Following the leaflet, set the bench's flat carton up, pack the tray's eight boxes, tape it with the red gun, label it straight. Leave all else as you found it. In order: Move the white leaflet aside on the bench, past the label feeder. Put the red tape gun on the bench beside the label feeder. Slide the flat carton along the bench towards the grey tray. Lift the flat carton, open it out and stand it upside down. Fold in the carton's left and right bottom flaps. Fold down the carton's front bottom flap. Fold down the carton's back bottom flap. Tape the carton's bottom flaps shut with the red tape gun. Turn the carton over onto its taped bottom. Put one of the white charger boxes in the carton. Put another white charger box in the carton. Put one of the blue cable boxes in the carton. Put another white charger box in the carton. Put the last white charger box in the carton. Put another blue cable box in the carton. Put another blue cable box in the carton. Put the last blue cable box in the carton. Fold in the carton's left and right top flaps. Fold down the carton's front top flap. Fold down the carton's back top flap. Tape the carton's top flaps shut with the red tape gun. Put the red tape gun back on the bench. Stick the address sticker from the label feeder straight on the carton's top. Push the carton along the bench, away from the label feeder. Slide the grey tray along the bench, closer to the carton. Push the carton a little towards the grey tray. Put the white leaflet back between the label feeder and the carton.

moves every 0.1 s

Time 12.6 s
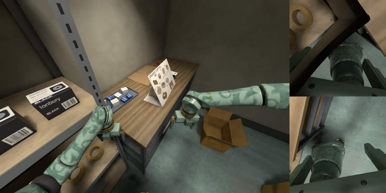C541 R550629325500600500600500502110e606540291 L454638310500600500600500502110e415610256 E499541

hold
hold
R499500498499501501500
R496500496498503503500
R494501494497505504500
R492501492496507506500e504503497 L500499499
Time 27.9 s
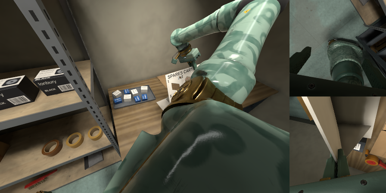C545 R576577383562577484458549576003e573503333 L404636232500600500550500587110e430608171 E440545

R501477500
R501487500
hold
hold
hold
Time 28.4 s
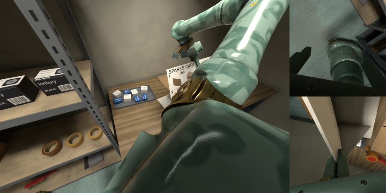C545 R576571383562577485458549576003e572500331 L404636232500600500550500587110e430609171 E440545

B500499500
R500499499499500499500 B499497499
R500499500 B497495499
B495492498
B494489497
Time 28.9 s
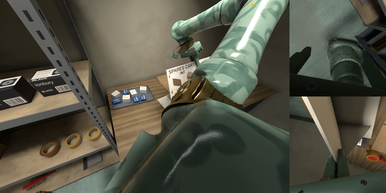C545 R576571383562576484458550576003e571500331 L404636232500600500550500587110e429609171 E440545

B493487496
B491484495
B490482494
B488479493
B487476493
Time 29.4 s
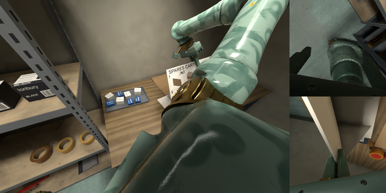C545 R576571383562576484458550576003e572500331 L404636232500600500550500587110e430609171 E440545

B486474493
B485473492
B483471491
B482469490
B482467490
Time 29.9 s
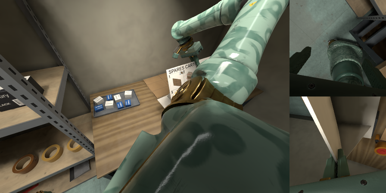C545 R576571383562577484458550576003e570500330 L404636232500600500550500587110e428609170 E440545

B481465490
B480464489
B480464489
B479463489
B478462489
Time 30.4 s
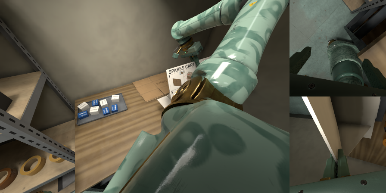C545 R576571383562576484458550576003e569500330 L404636232500600500550500587110e428608170 E440545

B478461488
B479461488
B479461488
B479462489
B478461489
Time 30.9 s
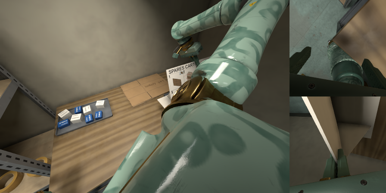C545 R576571383562577484458550576003e570500330 L404636232500600500550500587110e428608170 E440545

B478462488
B479463488
B480464489
B481465490
B481466490
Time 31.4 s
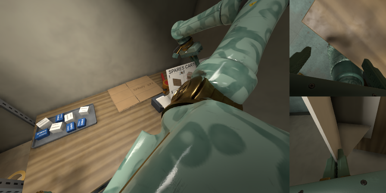C545 R576571383562576484458550576003e570500330 L404636232500600500550500587110e428609170 E440545

B482468490
B483470491
B484471492
B485473492
B487476492
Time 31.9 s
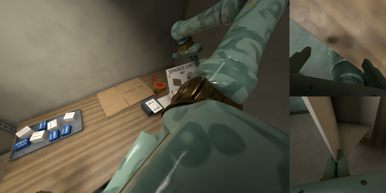C545 R576571383562577484458550576003e570500330 L404636232500600500550500587110e428608170 E440545

B488478493
B489480494
B490482495
B492485496
B493488497
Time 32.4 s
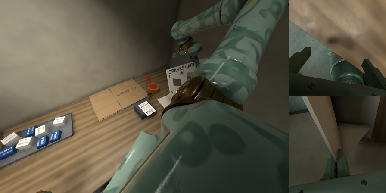C545 R576571383562577484458550576003e570500331 L404635232500600500550500587110e429608170 E440545

B495491497
B497493498
B498496499
hold
hold
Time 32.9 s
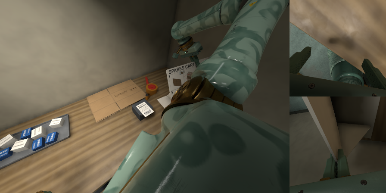C545 R576571383562577484458550576003e572500331 L404636232500600500550500587110e429608171 E440545

hold
hold
hold
hold
hold
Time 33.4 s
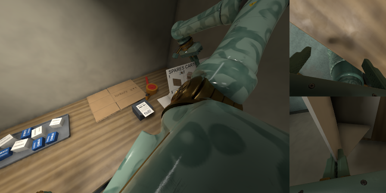C545 R576571383562577484458550576003e572500331 L404636232500600500550500587110e430609171 E440545

R498499506500495500500
R497499513499490500500
R496500519499485500500
R495500523499482500500
R495499525499480500500
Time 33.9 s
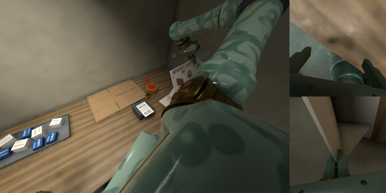C545 R575571391564576497444550566003e574504332 L404636232500600500550500587110e430608171 E440545

R495499525499480500500
R494500525500481500500
R494500525499481500500
R494500525499480500500
R494500524499480499500
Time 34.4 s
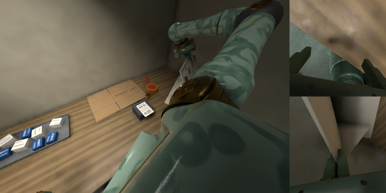C545 R571572406560577523422549538003e577511334 L404636232500600500550500587110e430608171 E440545

R493500524499480499500
R493500525499480500500
R493500525499481500500
R493502524499481500500
R492509524499480499500
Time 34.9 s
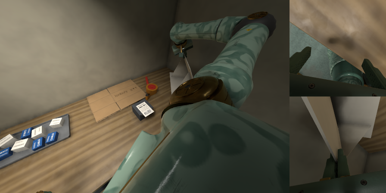C545 R567573418549577541414549510003e579518335 L404636232500600500550500587110e430609171 E440545

R493516522500481499500
R495527516500487500500
R497534509499493500500e499514505
R499538503499497499500
R499537500
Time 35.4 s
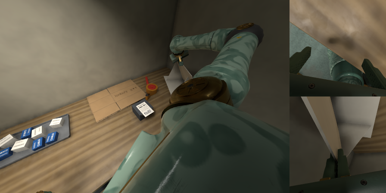C545 R565590426539576551414550492003e579524337 L404636232500600500550500587110e430609171 E440545

R500528498
R500518497499500500500
R501510498
R500505499
R500503499499500499500
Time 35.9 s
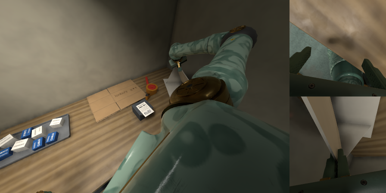C545 R565597426539576552413549492003e577526339 L404636232500600500550500587110e430609171 E440545

hold
hold
hold
R500499500499500500500
hold
hold
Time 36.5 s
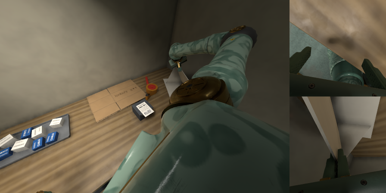C545 R565597426539577551413549492003e577526339 L404636232500600500550500587110e430609171 E440545

hold
R500500500500500500540
R500500500500500500540
R500500499500500500540
hold
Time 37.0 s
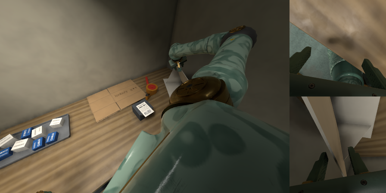C545 R565597426539577551413549492044e577526339 L404636232500600500550500587110e430609171 E440545

hold
hold
hold
R497494496
R493486490499499499500
R487476484500500500500
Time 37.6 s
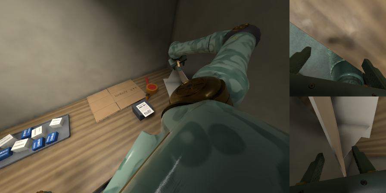C545 R563594423539577551414550491060e578525338 L404636232500600500550500587110e430609171 E440545

R483469480501502501500
R477474486503509507500
R472486498507517514500
R469498509510523519500
R471504514511525520500
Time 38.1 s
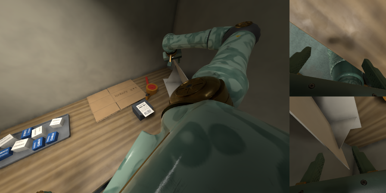C545 R551585420536579550407533515060e577523339 L404636232500600500550500587110e430609171 E440545

R473506515511525520500
R474506514510525520500
R475507513510525521500
R476507513510526521500
R477507513509526520500
